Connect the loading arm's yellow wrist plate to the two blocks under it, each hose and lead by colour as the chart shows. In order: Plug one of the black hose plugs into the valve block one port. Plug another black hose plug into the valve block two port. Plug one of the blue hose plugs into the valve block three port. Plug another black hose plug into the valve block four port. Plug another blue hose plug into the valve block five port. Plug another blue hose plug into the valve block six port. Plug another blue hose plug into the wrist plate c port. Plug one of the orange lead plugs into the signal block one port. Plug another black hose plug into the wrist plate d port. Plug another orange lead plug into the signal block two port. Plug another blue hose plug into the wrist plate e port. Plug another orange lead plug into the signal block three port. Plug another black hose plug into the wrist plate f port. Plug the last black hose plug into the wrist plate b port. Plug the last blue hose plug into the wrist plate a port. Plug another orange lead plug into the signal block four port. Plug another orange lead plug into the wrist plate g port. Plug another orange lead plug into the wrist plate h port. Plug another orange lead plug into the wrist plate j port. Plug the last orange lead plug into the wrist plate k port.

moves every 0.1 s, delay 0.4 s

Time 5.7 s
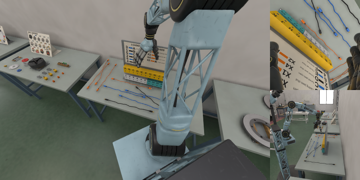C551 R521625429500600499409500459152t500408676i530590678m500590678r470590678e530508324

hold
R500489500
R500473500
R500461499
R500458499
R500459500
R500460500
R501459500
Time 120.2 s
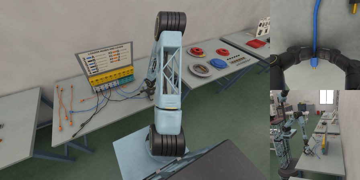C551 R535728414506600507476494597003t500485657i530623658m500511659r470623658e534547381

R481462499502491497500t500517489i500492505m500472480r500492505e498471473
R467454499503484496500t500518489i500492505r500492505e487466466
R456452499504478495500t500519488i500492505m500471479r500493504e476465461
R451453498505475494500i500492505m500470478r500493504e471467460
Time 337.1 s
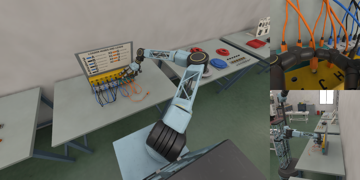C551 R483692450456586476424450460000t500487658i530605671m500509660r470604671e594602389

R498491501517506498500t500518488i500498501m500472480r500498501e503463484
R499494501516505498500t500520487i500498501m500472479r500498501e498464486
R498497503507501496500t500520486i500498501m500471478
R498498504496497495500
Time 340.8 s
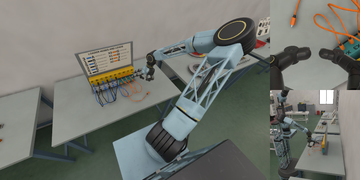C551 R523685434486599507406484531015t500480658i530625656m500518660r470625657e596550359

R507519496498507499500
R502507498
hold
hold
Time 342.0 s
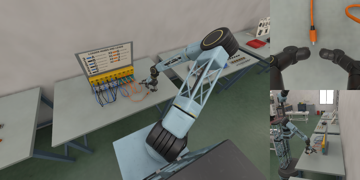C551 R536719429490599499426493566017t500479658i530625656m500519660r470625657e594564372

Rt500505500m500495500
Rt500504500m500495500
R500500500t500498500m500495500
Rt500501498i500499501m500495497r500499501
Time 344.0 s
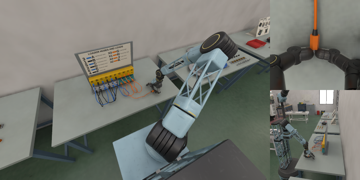C551 R551728433490599503451493587002t500485657i530605671m500511659r470606670e597568372

Rt500496500
R499500500t500498500i500507496m500504500r500507496
Ri500511493r500511493
Rt500500501i500512491m500502501r500512492
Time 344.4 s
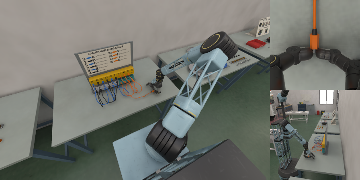C551 R551728433491600503451493587005t500484657i530608669m500512659r470608669e597568372

Ri500510492r500510492
R500499499
R500498500i500505496r500503497
R500491499500500499500r500504496
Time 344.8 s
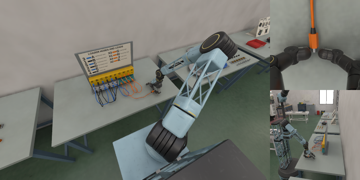C551 R551728433491600503451493587013t500480657i530613666m500516659r470614666e596568372

R498480499501499498500
R492468495503497494500e486470488
R485460488506494489500r500503497e477461486
R480462485508493487500e464456487
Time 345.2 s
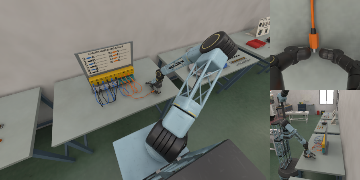C551 R551727433491600503451493587014t500480658i530623658m500518660r470621660e596567372

R479468485507494489500e456458490
R484480488504497493500r500503497
R493491494
Rr500503497
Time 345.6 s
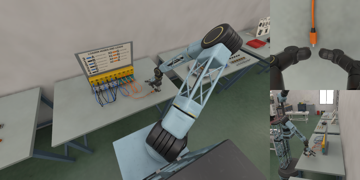C551 R548716431499600507447493584014t500480658i530625657m500518660r470621660e591556368

R500500501r500503497
Rr500503497
R499511500r500503497
R499532500r500503497e497520522
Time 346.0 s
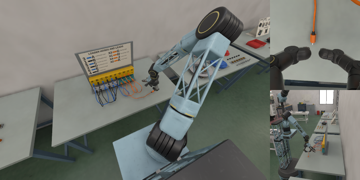C551 R542706427509598515441493581014t500480658i530625657m500518660r470619662e578543365

R498544500e497529529
R499542500r500505496
R500532499500500500500r500506495
R500522499
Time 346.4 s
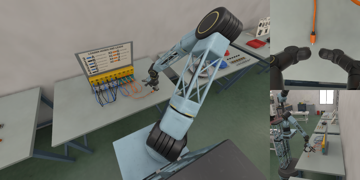C551 R542707427509599514442494581014t500480658i530625657m500518660r470617664e577544366

R499514500t500504500m500496500r500507494
R500508499t500505500m500495500
R500503500t500505500m500495500
Rt500504500m500495500
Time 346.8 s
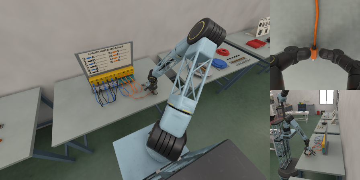C551 R542724427509599514442494581014t500480658i530625657m500518660r470618663e576556377

Rt500499500m500499500
Rt500505496i500497503m500488493r500498501
Rt500513491i500494505m500477484r500495504
R500499500t500516490i500493506m500474482r500492506
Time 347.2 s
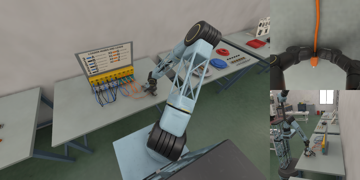C551 R542728427509599514442494581006t500484658i530625657m500514660r470624658e575558379

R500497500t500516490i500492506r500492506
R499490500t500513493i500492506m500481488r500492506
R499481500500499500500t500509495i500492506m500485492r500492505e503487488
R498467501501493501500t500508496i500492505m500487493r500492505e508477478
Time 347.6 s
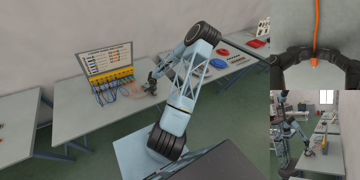C551 R542728427509599514442494581001t500485657i530623659m500510658r470622659e575559379

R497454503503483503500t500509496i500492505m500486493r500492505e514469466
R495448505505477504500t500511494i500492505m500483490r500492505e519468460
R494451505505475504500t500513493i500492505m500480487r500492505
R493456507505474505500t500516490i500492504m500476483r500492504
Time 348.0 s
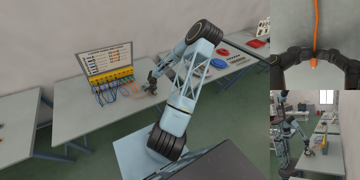C551 R541724427509599514441494581000t500486657i530613666m500509659r470613666e575555377

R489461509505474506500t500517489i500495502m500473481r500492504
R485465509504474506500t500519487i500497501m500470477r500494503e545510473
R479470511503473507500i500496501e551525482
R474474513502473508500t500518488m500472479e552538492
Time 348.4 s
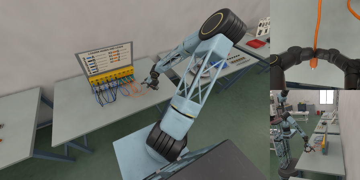C551 R539702429498598522418486556000t500487657i530602673m500510659r470602673e585542358

R471479515500474508500t500516490i500499500m500475482r500501500e540541504
R468485515497474507500t500513492i500503499m500478485r500503498e522537515
R464489516495473507500t500511493i500506498m500481488r500505497e506533526
R458493517493472507500t500509495i500507497m500484491r500507496e491533539
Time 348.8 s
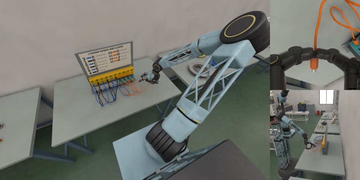C551 R532689432484596523406478525000t500488657i530597675m500509660r470595676e598545351

R454499519491472506500t500507496i500508496m500487493r500508496e478534549
R453513521490475504500t500506497i500508495m500490495r500509496e469540556
R456525521491481501500i500508495m500489494r500508496e466545555
R467525521494489500500t500507496r500506497
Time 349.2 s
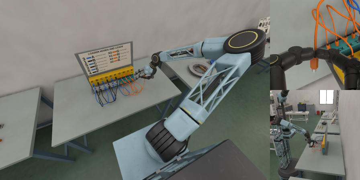C551 R519682438468594511406469489000t500487657i530598675m500509660r470597675e608559356

R479517521i500504498m500488493r500503498
R491507513t500508495m500487492
Rt500509495i500499500m500486492r500501499
Ri500498501m500485491r500499500
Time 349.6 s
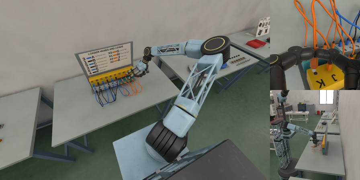C551 R498688447463591483418459460000t500487658i530608669m500509660r470609669e594580381

Ri500496502r500497502
Rt500510494i500493504m500484490r500493504
Ri500492505r500492505
Ri500492505r500492505
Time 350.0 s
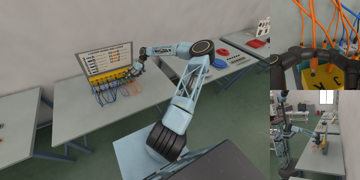C551 R495691451463591482418459460000t500487658i530610668m500509660r470611668e591583385

R501500500i500492504r500493504
R500501503499499501500
R499501507498497503500
R498502509498497504500i500497501r500497501
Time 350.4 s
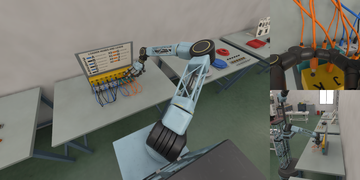C551 R495691451463591482418459460000t500487658i530604671m500509660r470605671e591582385

R498502507t500511493m500482489
R497500505t500510494m500484490r500497501
R496499505r500498501
R497498504503501500500
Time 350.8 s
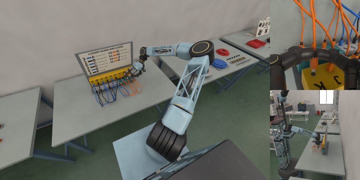C551 R495691453462590480420457459000t500487658i530596675m500509660r470599675e591585386

R498495502509503500500
R498492500514505500500t500512493m500481488
R497491500515506500500t500514491m500478485
R498493500515505500500t500517489m500475482
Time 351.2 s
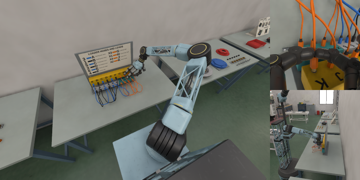C551 R494691455460589479421455458000t500487658i530595676m500509660r470596676e590588387

R499494501516505500500t500518488i500501500m500474481
R499496502510502499500t500519487i500502500m500473480r500501499
R499497504499499497500i500503499r500503499e493499504
R499499506494497496500t500520486m500472479r500503498e492510510
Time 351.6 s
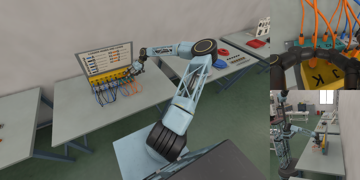C551 R493690456460592498418463456000t500486659i530595676m500509661r470595676e592576381

R498498508t500520485m500471478
R496497509
R495497511t500521485m500470477
R494498510500500500500
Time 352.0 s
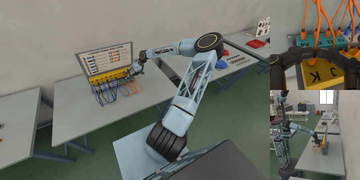C551 R492689456463593504416469455000t500487660i530597675m500509661r470597676e590573380

R494496509t500522484i500499500m500469476r500499501
R496497507i500498501m500468475r500498501
R498498505
R499499503
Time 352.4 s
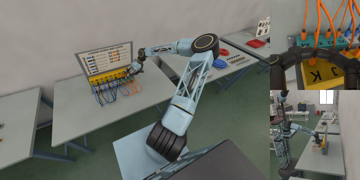C551 R492689457464593502417469454000t500487660i530598675m500509661r470598675e588574382

R499499503
Rt500522483i500499500r500499501
hold
R499499504
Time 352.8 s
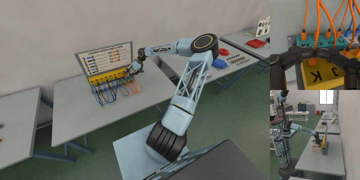C551 R492689457465593502417469454000t500487660i530596676m500509661r470596675e588574382

R499499503t500520485i500503499m500471477r500502499
R500499502t500510491i500513493m500484488r500514492
R500498501t500498497i500521488m500502497r500520488
Rt500493498i500526483m500508499r500521487
R500498500t500493499m500510500r500519487
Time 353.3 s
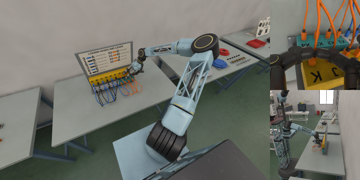C551 R492689457464593502417469454000t500487660i530595676m500509661r470595676e589574382

R501498498t500494499i500510492
R502494496t500498500m500503501
R504486494
R510476489
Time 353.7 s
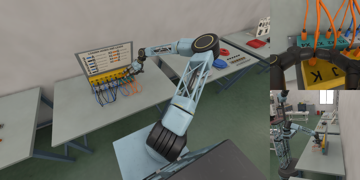C551 R492689457464593502417469454004t500484658i530615665m500511659r470613666e589573381

R517467481500501499500
R524463473501501497500e514464466
R528462470503501493500e507455460
R531464469504502490500t500497500m500503500e502454457
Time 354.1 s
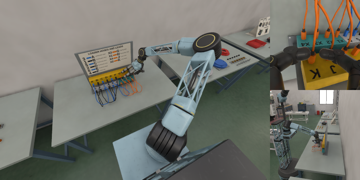C551 R493686456464593502417469454016t500479657i530624657m500518660r470624658e590571379

R532467469504503488500t500494500m500506500e496454456
R533469470503503487500t500491501m500509500e491454455
R533471471503502488500t500488502m500511500e486456455
R531474473502502489500t500488501m500511500e487462457
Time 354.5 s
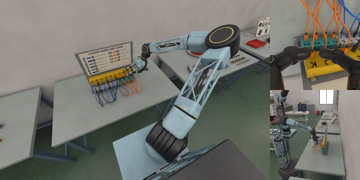C551 R504670445471595506414477455015t500480658i530625657m500518660r470624658e594551361

R526479478502502492500t500491500e491473465
R519486485e496483476
R509494493499500498500e499493489
R503498498499500499500t500499500e499499498
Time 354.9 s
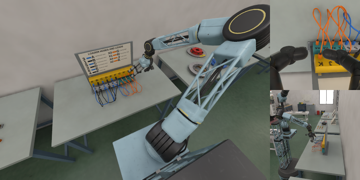C551 R516659434486598513410492457031t500472658i530625657m500526660r470624658e591537346

Re499501501
hold
hold
hold
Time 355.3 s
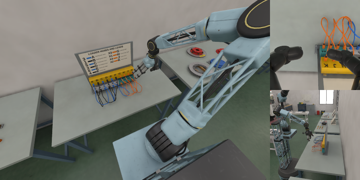C551 R525653427493599515409500459047t500464658i530625657m500534660r470624658e589529335

hold
hold
hold
hold
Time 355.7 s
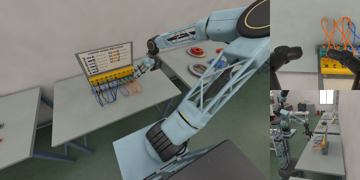C551 R525652427494599514409500459048t500463658i530625657m500534660r470624658e589528335

hold
hold
hold
hold
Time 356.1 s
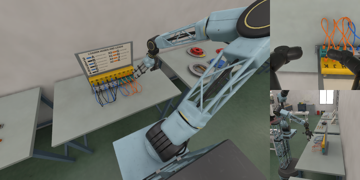C551 R525652427494599514409500459048t500463658i530625657m500534660r470624658e589528335

hold
hold
hold
hold
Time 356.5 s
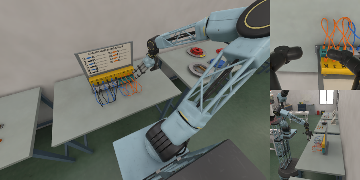C551 R525652427494599514409500459048t500463658i530625657m500534660r470624658e589528335

done
